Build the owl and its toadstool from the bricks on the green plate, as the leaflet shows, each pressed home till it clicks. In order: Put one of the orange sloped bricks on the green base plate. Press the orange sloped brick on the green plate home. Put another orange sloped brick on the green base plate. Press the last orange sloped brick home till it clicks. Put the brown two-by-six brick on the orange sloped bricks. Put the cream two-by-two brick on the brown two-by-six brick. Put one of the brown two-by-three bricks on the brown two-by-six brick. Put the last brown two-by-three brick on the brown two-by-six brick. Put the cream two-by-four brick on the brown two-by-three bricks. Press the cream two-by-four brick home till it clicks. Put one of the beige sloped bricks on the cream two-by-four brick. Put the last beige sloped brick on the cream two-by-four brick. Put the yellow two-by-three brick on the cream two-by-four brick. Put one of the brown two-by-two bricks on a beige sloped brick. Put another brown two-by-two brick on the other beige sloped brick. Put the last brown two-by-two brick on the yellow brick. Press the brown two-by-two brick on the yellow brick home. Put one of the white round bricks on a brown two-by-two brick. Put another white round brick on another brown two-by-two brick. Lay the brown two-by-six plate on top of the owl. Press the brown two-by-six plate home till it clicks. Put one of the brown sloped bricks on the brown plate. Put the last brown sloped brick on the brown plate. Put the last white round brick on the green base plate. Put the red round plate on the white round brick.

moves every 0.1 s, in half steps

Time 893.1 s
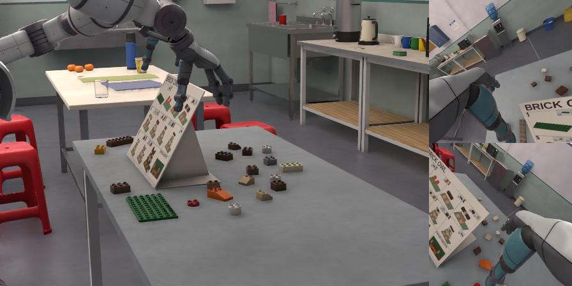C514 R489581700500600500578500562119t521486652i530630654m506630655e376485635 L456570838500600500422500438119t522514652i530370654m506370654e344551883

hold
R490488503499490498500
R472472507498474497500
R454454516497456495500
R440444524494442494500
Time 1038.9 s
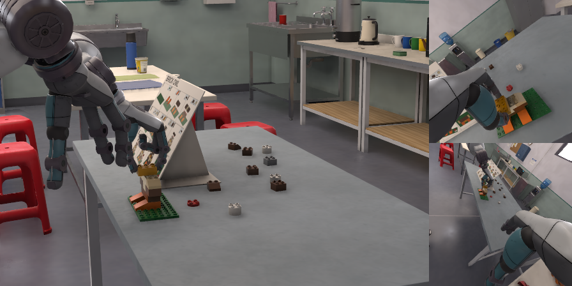C514 R449571502500600500544500590119t521486652i530630654m506630655e346566448 L455616680501600500404500473025t522473653i522411654m509444579e366539769

L497504506t503477495i503522495
L498506504t503471492i504528492
L499508498t503470492i504529491
L501516497t503468491i505531491
L500524500
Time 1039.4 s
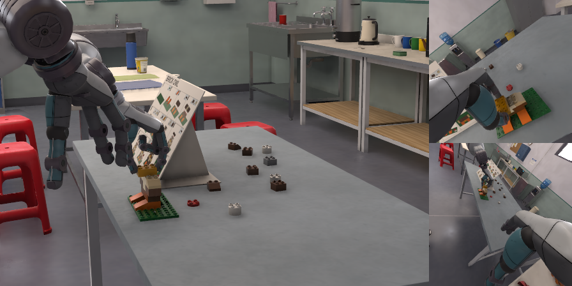C514 R449571502500600500544500590119t521486652i530630654m506630655e346566448 L454617680501600500404501473025t522473653i522412654m509444579e366539769

L500528500
L500530500
L500532500
hold
hold
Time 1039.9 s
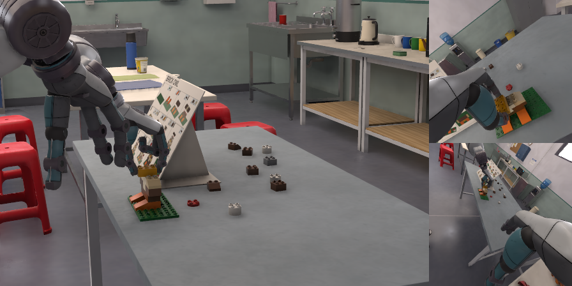C514 R449571502500600500544500590119t521486652i530630654m506630655e346566448 L454618680501600499404501472024t521473653i523412654m509444579e366540769

hold
L500518500t502476494i503524494
L500512500t501492499i501508499e501496502
L500508500t500501500i501500500
L500504500i500499500
L500502500
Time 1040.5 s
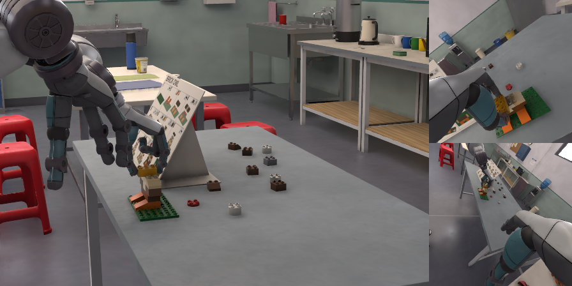C514 R450571502500600500544500590119t521486652i530630654m506630655e346566448 L454618680500600499404500473027t521475653i523409654m509444579e366540769

L500496500t500501500i499500500
Lt500502500i500498500
Lt501506500i500495500m500501504
Lt500505500i499494500m500500507
L500500500i499497500m500500507
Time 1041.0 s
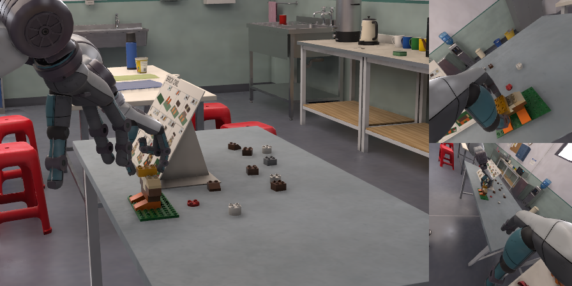C514 R449571502500600500544500590119t521486652i530630654m506630655e346566448 L454618680501600499404500473035t522480653i522404654m509445583e366539769

L500492500m500500507
L503482501t500497500i500502500m500501508
L518468508t500495500i500505500
L541458515504498502500
L577464529506496503500i500503500e540472486
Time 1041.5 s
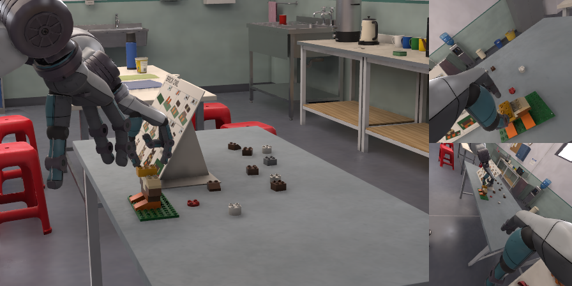C514 R449571502500600500544500590119t521486652i530630654m506630655e346566448 L458611682500600500404500472030t521477653i522408655m509446593e368536769

L607478537509496504500t501488498i502512498m500500497e556474476
L624490545511496503500t500499500i500501500m499500500e564484467
L630496547511494503500t500496500i500505500m500500499e568490462
L630504547511494503500t499505501i499495501m500500502e570494457
L630504547513494502500t500503501e571496451
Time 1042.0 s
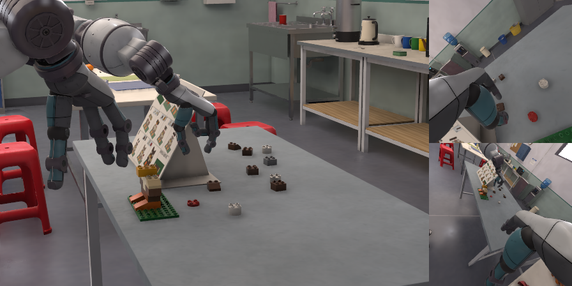C514 R450571502500600500544500590119t521486652i530630654m506630655e346566448 L486608692496600508405499468021t522471653i522413654m509446592e385532760

L628510548513494502500e573500446
L628520548513496502500e574506440
L627532546512496500500e574514433
L621544545512494500500e572522425
L609560540512496500500e569532420
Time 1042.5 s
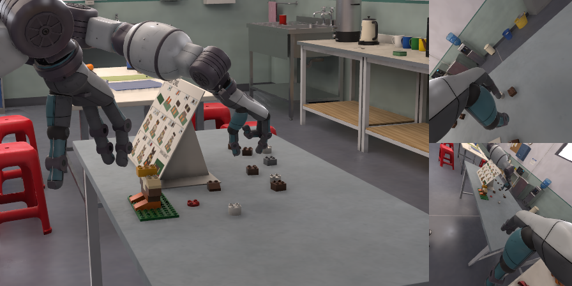C514 R450571502500600500544500590119t521486652i530630654m506630655e346566448 L523614707491598518407498463027t521475653i522410655m509446593e405534743

L595570535510496501500e560540421
L569570527509498499500e546542431
L548558518e532534448
L524532509
hold
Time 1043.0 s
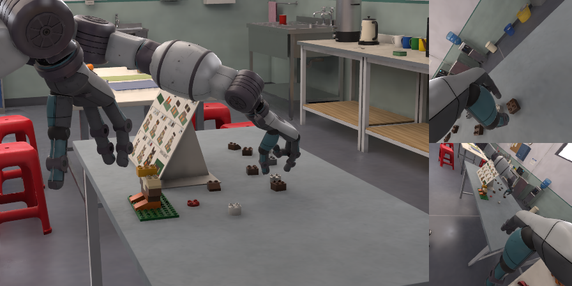C514 R450571502500600500544500590119t521486652i530630654m506630655e346566448 L540629713489597523408499461027t521475653i522409655m509446593e416542727

L498502501
L498502501502500499500
hold
L502506499
L502518496
